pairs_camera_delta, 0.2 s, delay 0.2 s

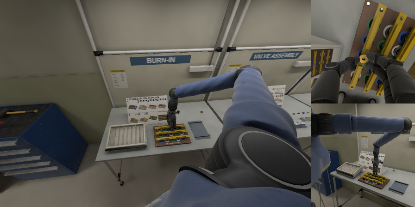R 141 208 1014, 0 77 63, 37 59 -72, 17, tips 0 -20 177, 15 18 178, -15 19 179. Base. Camera 889, 0 -77 -64

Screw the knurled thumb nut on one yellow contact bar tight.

position x=+2 y=+2 z=+1 rotation rx=+0.0 ry=+34.6 rz=+28.3 grip=-3 thumb thumb_x=+0 thumb_y=+3 thumb_z=-1 index index_x=+0 index_y=+0 index_z=+0 middle middle_x=+0 middle_y=-2 middle_z=+0 | base forward=+0 left=+0 turn_left=+0.0
